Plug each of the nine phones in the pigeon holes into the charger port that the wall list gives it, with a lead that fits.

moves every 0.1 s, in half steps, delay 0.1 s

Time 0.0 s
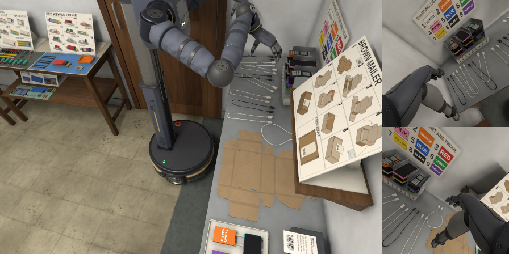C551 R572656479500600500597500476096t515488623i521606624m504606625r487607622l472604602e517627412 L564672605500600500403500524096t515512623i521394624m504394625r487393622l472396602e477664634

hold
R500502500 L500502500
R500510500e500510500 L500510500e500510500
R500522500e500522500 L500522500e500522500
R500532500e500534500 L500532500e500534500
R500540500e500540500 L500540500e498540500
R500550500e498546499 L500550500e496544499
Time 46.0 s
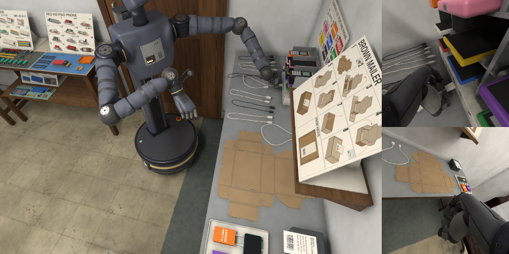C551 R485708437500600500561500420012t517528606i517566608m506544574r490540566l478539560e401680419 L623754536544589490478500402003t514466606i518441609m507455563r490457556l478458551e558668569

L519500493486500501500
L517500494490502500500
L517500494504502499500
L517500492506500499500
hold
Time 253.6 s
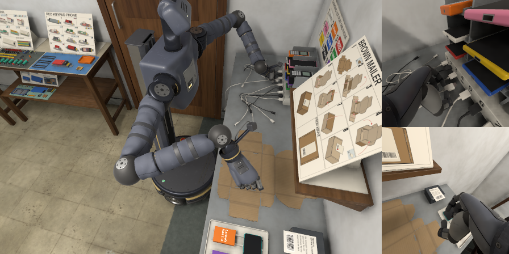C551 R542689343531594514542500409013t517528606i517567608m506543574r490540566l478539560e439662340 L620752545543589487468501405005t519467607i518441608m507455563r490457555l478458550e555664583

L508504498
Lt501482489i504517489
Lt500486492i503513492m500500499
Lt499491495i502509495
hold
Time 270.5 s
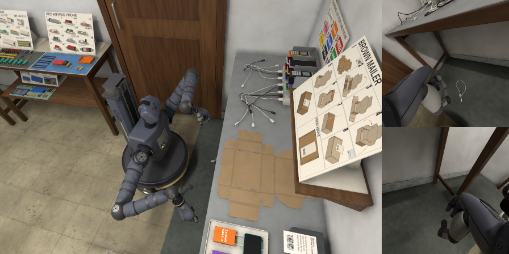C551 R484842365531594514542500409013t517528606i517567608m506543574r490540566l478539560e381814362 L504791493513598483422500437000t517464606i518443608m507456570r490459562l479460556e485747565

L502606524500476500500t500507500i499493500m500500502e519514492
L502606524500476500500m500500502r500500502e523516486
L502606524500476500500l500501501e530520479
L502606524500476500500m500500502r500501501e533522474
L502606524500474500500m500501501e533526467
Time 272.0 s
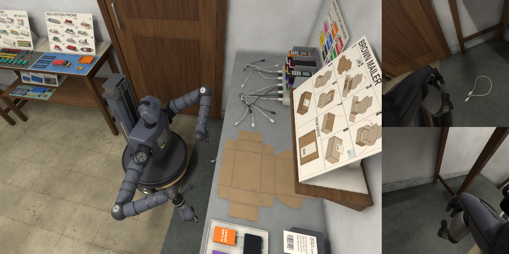C551 R484842365531594514542500409013t517528606i517567608m506543574r490540566l478539560e381814362 L509860510524597500499500400013t517473607i517433608m506457574r490460566l478461559e507768546

L512540509500462498500
L513542511500462498500
L511542512501464498500e525552511
L511540512501464498500e526556512
L511540512500462498500e519546510
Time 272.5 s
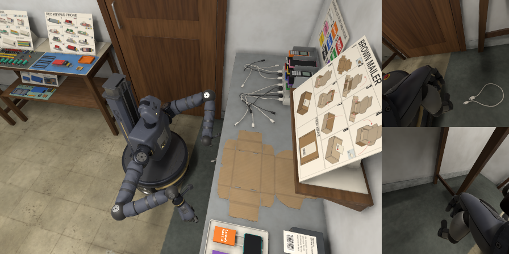C551 R484842365531594514542500409013t517528606i517567608m506543574r490540566l478539560e381815362 L513871513524597509533500406013t517473607i517433608m506457574r490460566l478461559e513778545

L512540509500462498500e518550516
L513542511501464498500e519556518
L513540511501464498500e514546515
L511540510501462498500e512546516
L511542512501462498500e511556522
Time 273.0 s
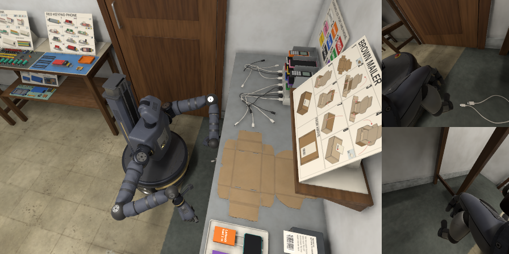C551 R484842365531594514542500409013t517528606i517567608m506543574r490540566l478539560e381814362 L516882516522596518564500423013t517473607i517433608m506457574r490460566l478461559e517791549

L513540511501462498500e508548525
L513538511501464498500e505536513
L512536509501464498500
L511534510501464498500e503538520
L510532508502464500500e502546524
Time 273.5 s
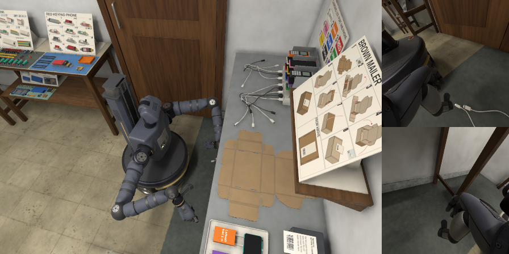C551 R484842365531594514542500409013t517528606i517567608m506543574r490540566l478539560e381814362 L519893520515595527587500450013t517473607i517433608m506457574r490460566l478461559e520803553

L512528505502466500500e500538518
L512524505501468498500
L509522504501468498500
L509520504502468500500
L511518504500468500500
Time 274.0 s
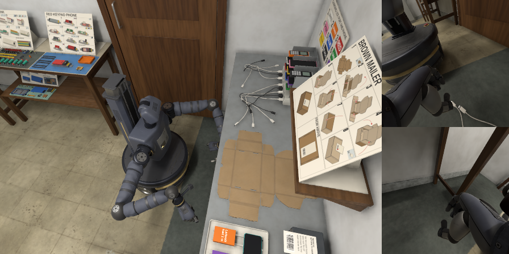C551 R484842365531594514542500409013t517528606i517567608m506543574r490540566l478539560e381815362 L521900521507594532598500480013t517473607i517433608m506457574r490460566l478461559e520812557

L511516504502468500500
L509516502502468500500
L509518502502470500500
L511518504502470500500
L511516504502468500500
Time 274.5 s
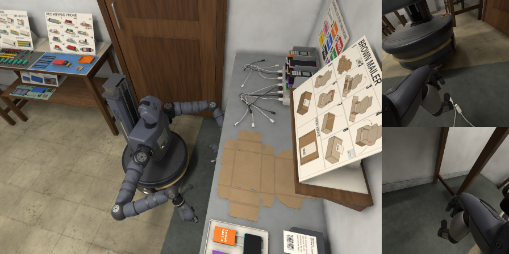C551 R484842365531594514542500409013t517528606i517567608m506543574r490540566l478539560e381815362 L524905522497594535600500510013t517473607i517433608m506457574r490460566l478461559e519816560

L509516504502468500500
L509516502502468501500
L509518502502468501500
L511518504502470500500
L511516504500470500500
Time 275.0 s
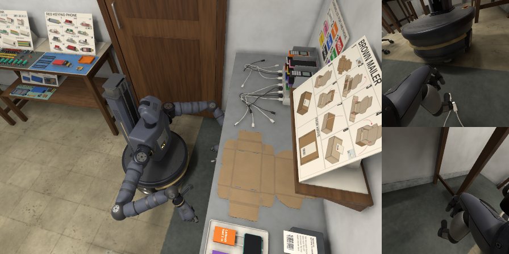C551 R484842365531594514542500409013t517528606i517567608m506543574r490540566l478539560e381815362 L526909523486593534592500539013t517473607i517433608m506457574r490460566l478461559e518821563

L509516504500468502500
L509518504502468501500
L509518504502468501500
L509516504502468500500
L509516504502468500500
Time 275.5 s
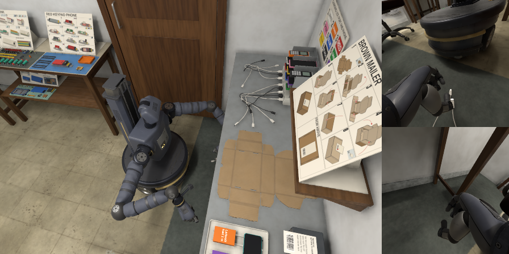C551 R484842365531594514542500409013t517528606i517567608m506543574r490540566l478539560e381815362 L528914524475592530577500564013t517473607i517433608m506457574r490460566l478461559e517825567

L509518504500470502500
L509518504500470502500
L509516504500468502500e495506514
L509516504500468502500
L510516506502468501500
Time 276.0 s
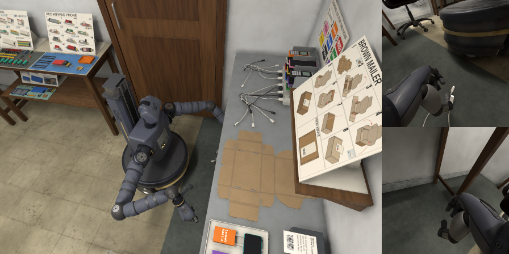C551 R484842365531594514542500409013t517528606i517567608m506543574r490540566l478539560e381815362 L530918524465591522554500584013t517473607i517433608m506457574r490460566l478461559e515828571

L509518504500468502500
L509518504500468502500
L509518504500468502500
L509516504500470502500
L509516504500470502500
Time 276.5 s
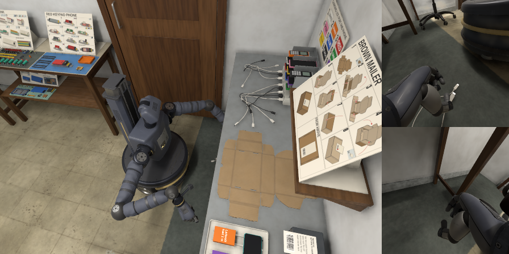C551 R484842365531594514542500409013t517528606i517567608m506543574r490540566l478539560e381815362 L532923525458590512527500596013t517473607i517433608m506457574r490460566l478461559e513831576

L509516504500468502500
L507518504500468502500
L507516504500468500500
L509518504500468500500
L509516504499468502500
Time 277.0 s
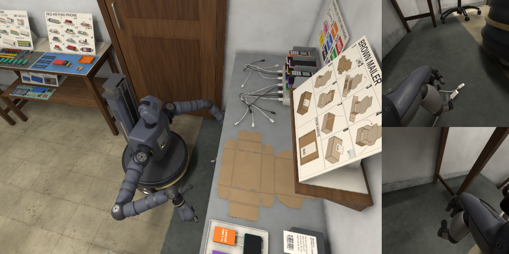C551 R484842365531594514542500409013t517528606i517567608m506543574r490540566l478539560e381815362 L535927525455589499498500600013t517473607i517433608m506457574r490460566l478461559e510834581

L507518504499470502500
L507514504500472502500
L507512503500476500500
L504508501500486500500
hold
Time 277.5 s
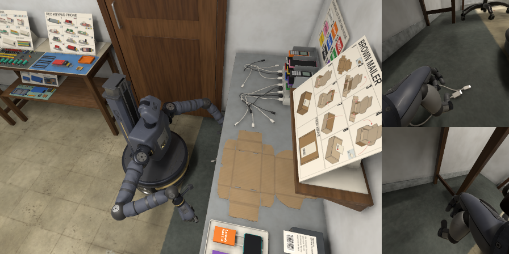C551 R484842365531594514542500409013t517528606i517567608m506543574r490540566l478539560e381815362 L537931526455588488473500596013t517473607i517433608m506457574r490460566l478461559e507836586

hold
hold
L491520498499498502500
L485542497497494505500
R500500500 L481556496497492505500
L482556494499492504500
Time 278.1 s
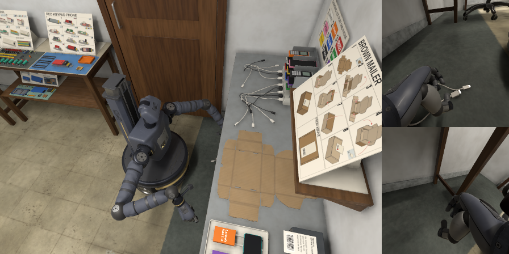C551 R484842365531594514542500409013t517528606i517567608m506543574r490540566l478539560e381815362 L535936526453587486470500596013t517473607i517433608m506457574r490460566l478461559e506839585

L483554496499494504500
L489548496499494502500
L494538499
L498528500
L500516500
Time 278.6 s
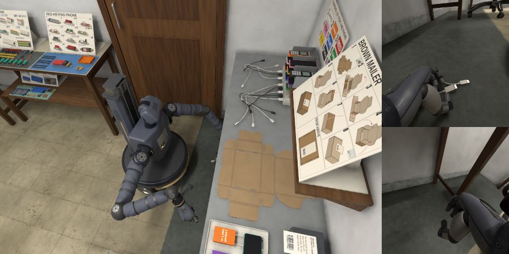C551 R484842365531594514542500409013t517528606i517567608m506543574r490540566l478539560e381815362 L532949524452586482465500594013t517473607i517433608m506457574r490460566l478461559e504850580

hold
hold
hold
L501506498
L501510498
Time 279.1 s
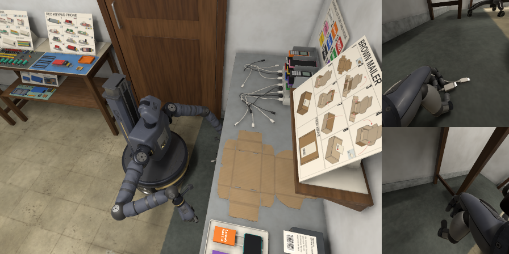C551 R484842365531594514542500409013t517528606i517567608m506543574r490540566l478539560e381815362 L532951524452586482465500594013t517473607i517433608m506457574r490460566l478461559e503852579

L499508496
hold
Lt499499500
hold
Lt499495500i500504500
hold
Li500505500
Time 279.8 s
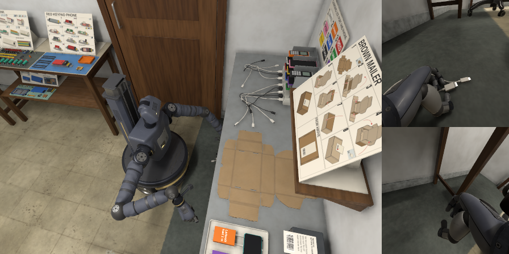C551 R484842365531594514542500409013t517528606i517567608m506543574r490540566l478539560e381815362 L532952524452586482465500594013t518473606i517434607m506457574r490460566l478461559e503853578

Li500505500
Lt499497500
Li500505500
Lt500497500i501505500
Lt500497500i501505500
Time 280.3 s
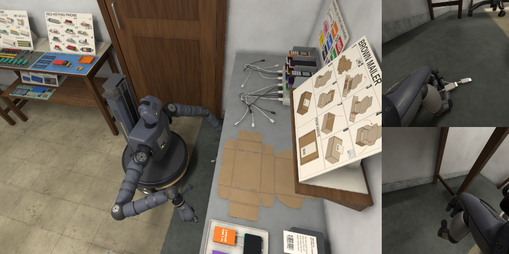C551 R484842364531594514542500409013t517528606i517567608m506543574r490540566l478539560e381815362 L532952523452586482465501594007t518469607i518438608m506457574r490460566l478461559e503853577

Lt500496500i501506500
Lt500497498i501504498
Lt500489494i502512493m500500498r500499498l501500498
Lt501482489i503518488m500500497r500500497
L497506503t502481489i504519488m500500497l501499497
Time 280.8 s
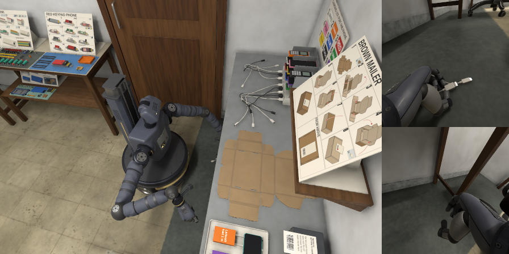C551 R484842364531594514542500409013t517528606i517567608m506543574r490540566l478539560e381815362 L532952523452586481465501594004t518467606i519440608m506457574r490460565l479461559e503853577

Lm500500497r500500497
Lm500500497r500500497l500500498
Lt501481489i504519488m500500497r500500497l500500498
Lm500500497r500500497l500500498
hold
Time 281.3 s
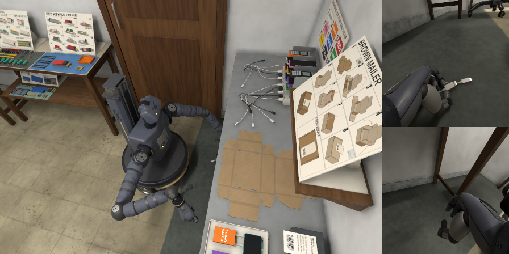C551 R484842365531594514542500409013t517528606i517567608m506543574r490540566l478539560e381815362 L532952523452586481465501594003t519466606i518440608m506457568r490460561l479460555e503853577

L497502503m500500497r500499497l500499498
L497480503
L497456503
L500442500t501484491i503516490m500499498r499499498l500499498
L500448500t501489494i502512493m500499498
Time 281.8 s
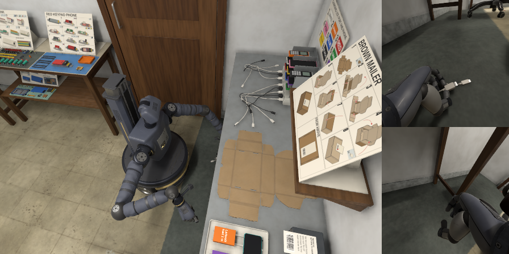C551 R484842365531594514542500409013t517528606i517567608m506543574r490540566l478539560e381815362 L532947524452586482465500594003t518466606i519440608m506457565r491459557l479459552e504849581

L500468500t500491496i502510495
L500488500m500499499r500498499
hold
Lt501491495r500499500
hold
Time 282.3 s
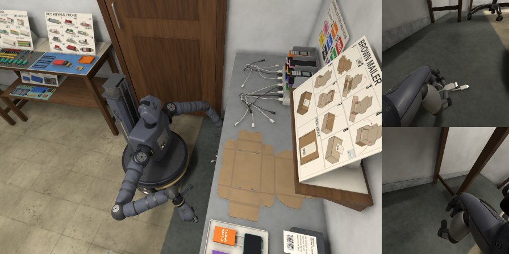C551 R484842365531594514542500409013t517528606i517567608m506543574r490540566l478539560e381815362 L532940524452586482465500594004t518466606i519440609m506455563r490457555l478458551e505843586

L500490500500506500500
L498474499501518498500
L495460497501528498500
L493450497501534498500
L491446496499536496500t501490495i501511494
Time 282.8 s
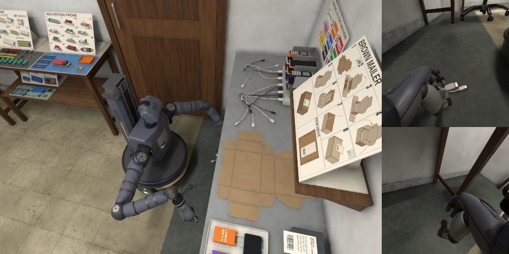C551 R484842365531594514542500409013t517528606i517567608m506543574r490540566l478539560e381815362 L531935524451587488476500597004t518466606i519440609m506455562r490457556l478458551e506839585

L493444497499538496500e520458487
L491446498501538496500t501491496e521460485
L493444496501538496500t501489494i502512493
L491448496499538496500t501490495i502511494
L493450496499538496500t501489494i502512493
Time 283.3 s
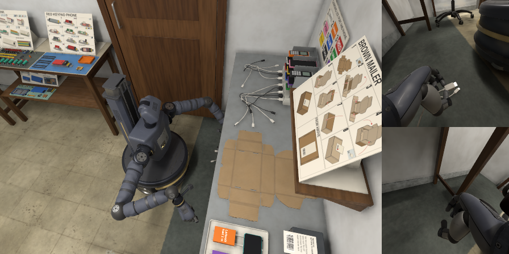C551 R484842365531594514542500409013t517528606i517567608m506543574r490540566l478539560e381815362 L529921524454589505511500599004t518467606i518440608m506455562r490457556l478458551e511829583

L491456496500536498500t501490495i502511494
L491462496500536498500t501491496i502510495
L491472496500538498500
L491478496498538499500
L490480494498538499500
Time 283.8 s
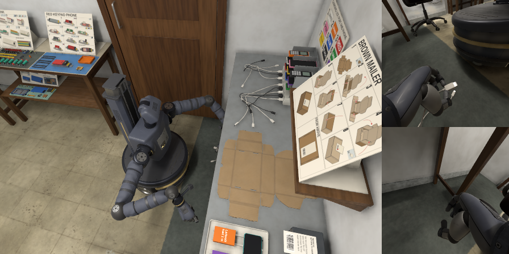C551 R484842365531594514542500409013t517528606i517567608m506543574r490540566l478539560e381815362 L527910523461590519544500590004t518467606i518440608m506455562r490457556l478458551e514822579

L490480494497538497500
L490482494499538496500
L491482496500536498500
L489482496498536499500
L489482496498538499500
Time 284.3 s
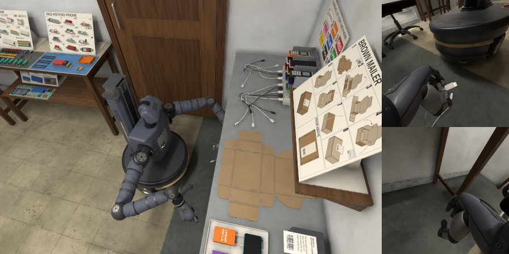C551 R484842365531594514542500409013t517528606i517567608m506543574r490540566l478539560e381815362 L525905523472592529573500569004t518467606i518440608m506455562r490457556l478458551e516819573

L490482494498538499500
L490482494498538499500
L489480496498538499500
L489482496498536500500
L491482496496536501500
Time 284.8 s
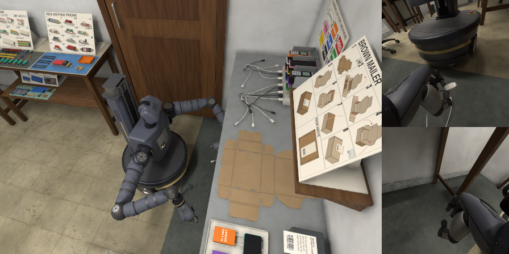C551 R484842365531594514542500409013t517528606i517567608m506543574r490540566l478539560e381815362 L522900522485593534592500539004t518467606i518440608m506455562r490457556l478458551e518816567

L491482496496538499500e504480483
L489482496498538499500e504478483
L489482496498536500500e504482481
L489482496498536500500
L489482498498538500500
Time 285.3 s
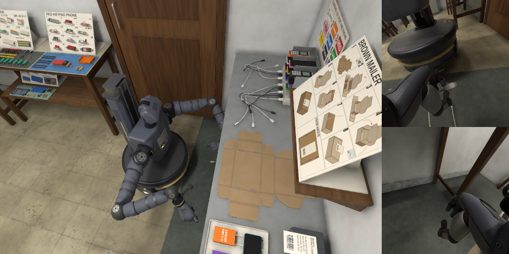C551 R484842365531594514542500409013t517528606i517567608m506543574r490540566l478539560e381814362 L520895521498594534600501505004t518467606i518440608m506455562r490457556l478458551e519811563

L491482496496538501500
L491482496496536501500
L489482496496536501500
L489480496498538500500
L489480496498538500500
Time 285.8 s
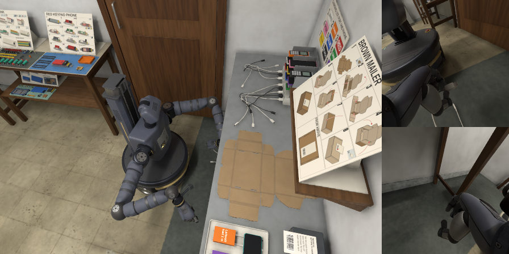C551 R484842365531594514542500409013t517528606i517567608m506543574r490540566l478539560e381814362 L518890520509595530596500471004t518467606i518440608m506455562r490457556l478458551e519807559

L491478496497536503500
L490474494497536503500
L488470495498538500500
L490466492498538500500
L490464492499536502500
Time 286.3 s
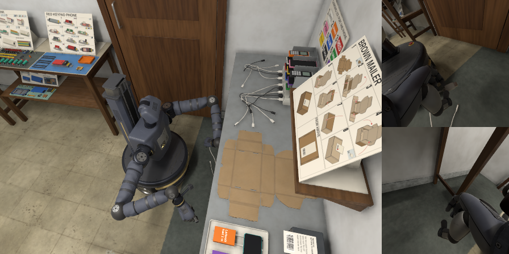C551 R484842364531594514542500409013t517528606i517567608m506543574r490540566l478539560e381814362 L515884518517596523579500439004t518467606i518440608m506455562r490457556l478458551e519802557

L489462490499536502500e496466491
L488460491499538502500
L489460490499538502500
L490460492500536502500
L489460490500536502500
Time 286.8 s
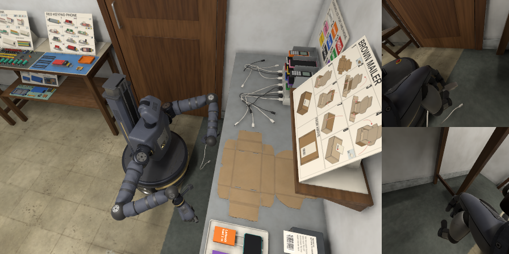C551 R484842364531594514542500409013t517528606i517567608m506543574r490540566l478539560e381814362 L512873515522597514553500415004t518467606i518440608m506455562r490457556l478458551e518794555

L489460490499538502500e490464494
L489460490499538502500e485448489
L489460490499536502500e484448492
L490460492500536502500t501490495i502511494e485458497
L490460492500536502500t501491496i502510495e479450497
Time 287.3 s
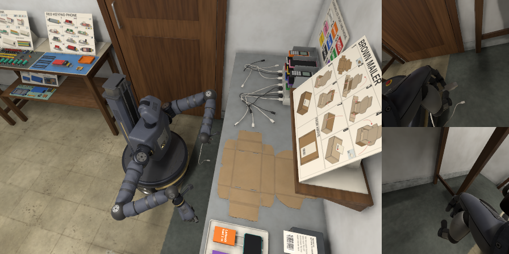C551 R484842364531594514542500409013t517528606i517567608m506543574r490540566l478539560e381814362 L510863513523597505521500402004t518467606i518440608m506455562r490457556l478458551e515783553

L489458490501538504500e477446497
L489458490501538504500e481458505
L489460490499536502500i502510494e477458507
L489460490500536502500e471450507
L491458490500538502500e472456511
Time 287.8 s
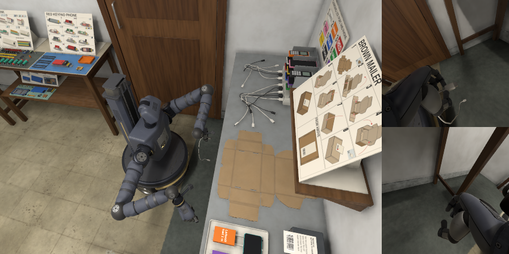C551 R484842365531594514542500409013t517528606i517567608m506543574r490540566l478539560e381814362 L507852510521598497486500401004t518467607i518441609m506455562r490457556l478458551e509771553

L492458492500538502500
L492452492500536502500
L493446489500534502500e465460525
L495438489500534502500e455452529
L497430488500534500500e461464536
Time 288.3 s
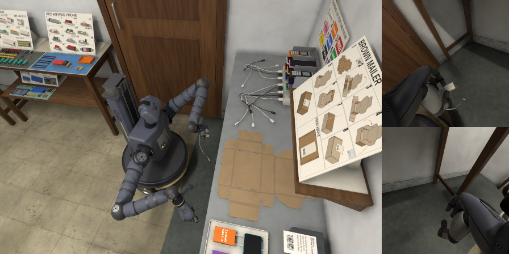C551 R484842365531594514542500409013t517528606i517567608m506543574r490540566l478539560e381815362 L504839507517598491453500412004t518467607i518441608m506455562r490457556l478458551e502761558

L499424488500534500500e471478542
L501418485500532500500e473484541
L501414487498532499500e473488541
L503412487498532499500e476492539
L503410487500530498500e479492532
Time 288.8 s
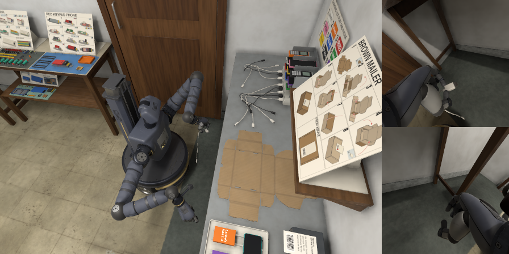C551 R484842364531594514542500409013t517528606i517567608m506543574r490540566l478539560e381815362 L504818503513598485428499431004t518467607i518441608m506455562r490457556l478458551e493754569

L503410485500530498500e480494527
L503410485498530499500e483496525
L503412487498530500500e486496520
L503412487498530500500e487496515
L503410487498532499500t502490495i502511494e488496509
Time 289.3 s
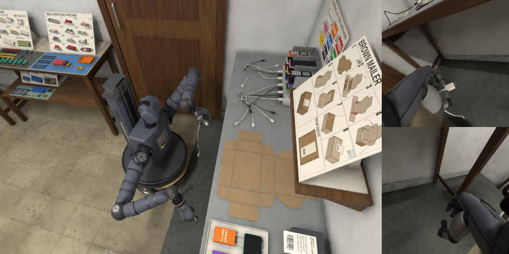C551 R484842365531594514542500409013t517528606i517567608m506543574r490540566l478539560e381814362 L505794499509598481411499454004t518467607i518441608m506455562r490457556l478458551e488753576

L503418487500528498500t502491496i502510495
L502432489500524498500t501490495i502511494
L502456491498516499500t501488494i502513492
L501480498t501491496i501510494
hold
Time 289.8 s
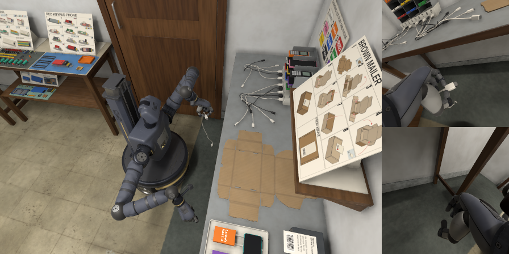C551 R484842365531594514542500409013t517528606i517567608m506543574r490540566l478539560e381815362 L505774496505597478403500476004t519467607i520441608m506455562r490457556l478458551e486752577

L500500500500500500500
hold
hold
hold
hold
